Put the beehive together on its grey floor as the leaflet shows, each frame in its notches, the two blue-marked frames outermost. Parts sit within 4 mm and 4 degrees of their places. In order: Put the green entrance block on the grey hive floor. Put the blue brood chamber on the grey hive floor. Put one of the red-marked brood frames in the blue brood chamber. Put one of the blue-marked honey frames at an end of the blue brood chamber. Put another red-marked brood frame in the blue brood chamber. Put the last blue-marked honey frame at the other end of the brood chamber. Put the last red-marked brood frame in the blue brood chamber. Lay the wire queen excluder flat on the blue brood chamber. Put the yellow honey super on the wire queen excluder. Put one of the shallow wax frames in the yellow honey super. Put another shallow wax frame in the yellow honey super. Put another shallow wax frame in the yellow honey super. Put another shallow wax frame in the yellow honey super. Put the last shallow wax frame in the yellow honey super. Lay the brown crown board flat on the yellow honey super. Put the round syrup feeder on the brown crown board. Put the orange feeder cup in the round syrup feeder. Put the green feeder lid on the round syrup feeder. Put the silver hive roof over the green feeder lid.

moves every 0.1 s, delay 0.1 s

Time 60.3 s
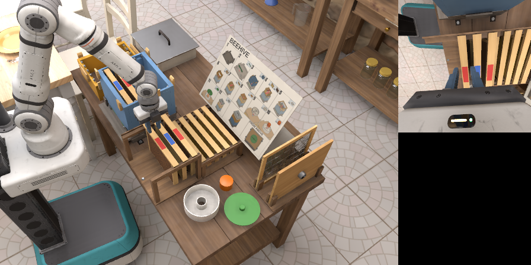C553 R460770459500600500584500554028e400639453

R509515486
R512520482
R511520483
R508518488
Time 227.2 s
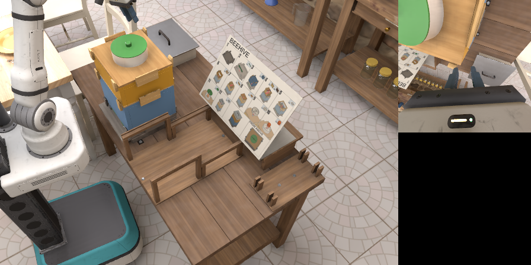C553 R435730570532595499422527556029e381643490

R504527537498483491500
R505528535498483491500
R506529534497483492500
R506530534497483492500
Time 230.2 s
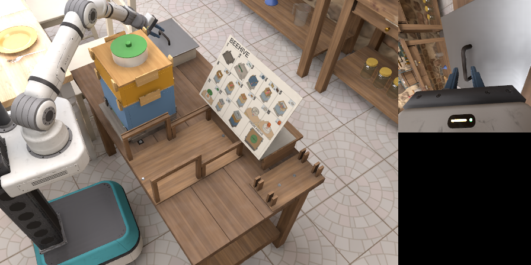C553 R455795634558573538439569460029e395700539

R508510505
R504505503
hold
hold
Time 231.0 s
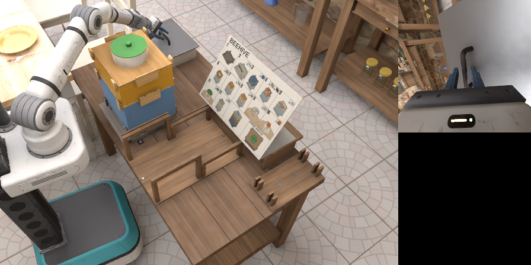C553 R458800636558572539439569461029e397707540

hold
hold
hold
hold
R500492500
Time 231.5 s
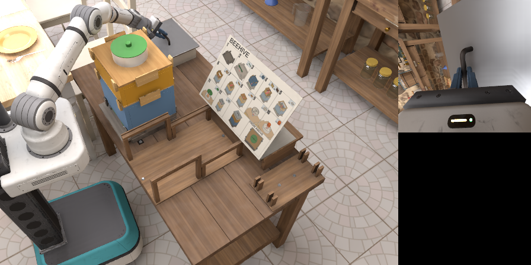C553 R458800636557572539439569461012e397707540

R500483500
R501466498
R502451495
R503440490
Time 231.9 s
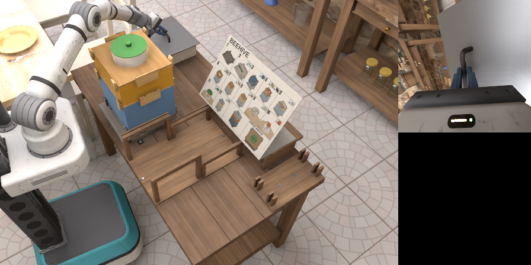C553 R459793636557573538439569461012e397703539

R505439487
R508441483500500499500
R510444480
R510445478
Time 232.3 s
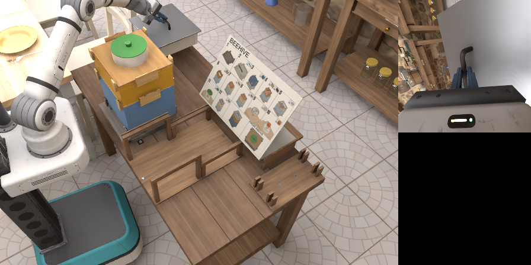C553 R461770630557573538439569460012e396686532

R510444477
R510445476
R511446474
R509447473
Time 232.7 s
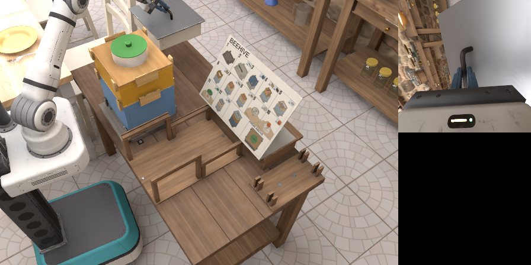C553 R466749621557573538439569460012e396671521

R509446472
R508447472
R507448472
R505448470
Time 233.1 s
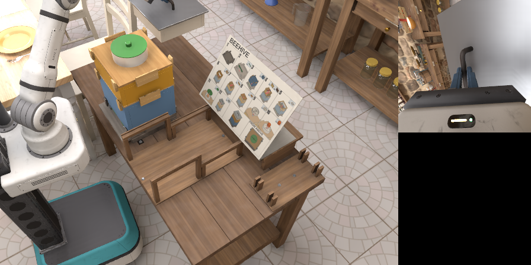C553 R469729610557573538439569460012e394659510

R503448468
R500450466
R497453464
R493457461
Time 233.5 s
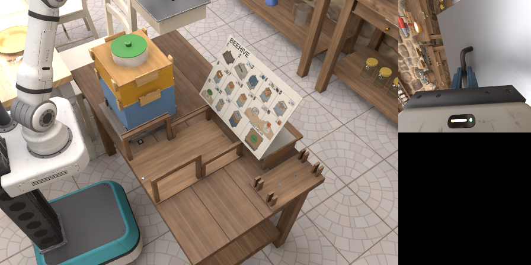C553 R470710597557573538439569460012e391649497

R489460457
R485465454
R481471453
R478478451
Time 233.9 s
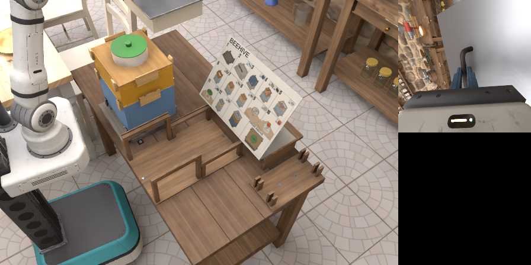C553 R465696579557572539440569460012e383640481

R476482450
R475486450
R474489450
R473493450
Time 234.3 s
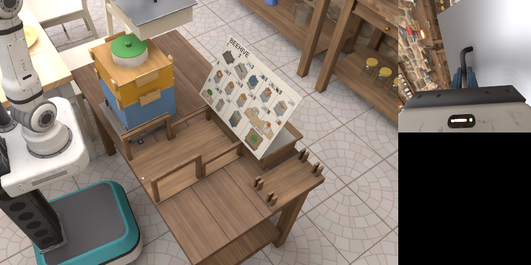C553 R455690560557572539440569460012e372634462

R472494450
R472496450
R473497451
R477498455
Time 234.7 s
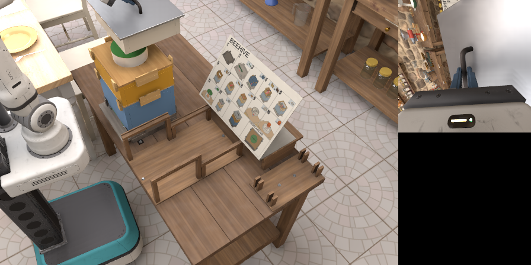C553 R444689539557572539440569460012e359633443

R480498462
R487499476
R494498488
hold
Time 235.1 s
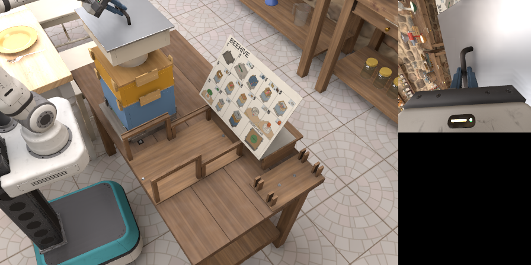C553 R437689526557572538440569460012e349636429

hold
R499497499
hold
hold
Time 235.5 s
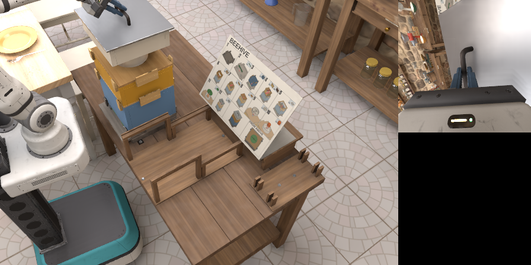C553 R437689526557572538439569460012e348636428

hold
R499503499501500499500
R499510499
R499522499501500498500
R499530499502500498500
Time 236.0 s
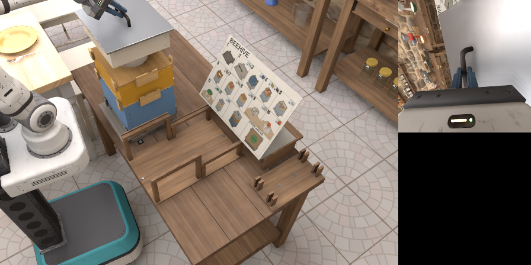C553 R437691526558572539440570461012e348636428

R499533499502500498500
R499530498
R498523498501500499500
R498516499
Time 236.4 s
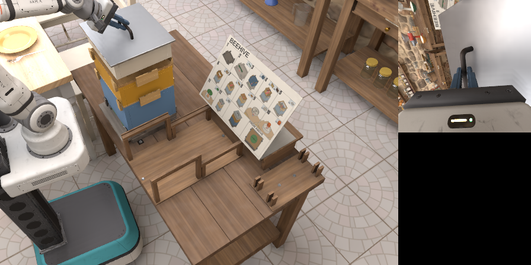C553 R437705526560570540441572462012e349635430

R499510499
R499507499
R499503499
hold
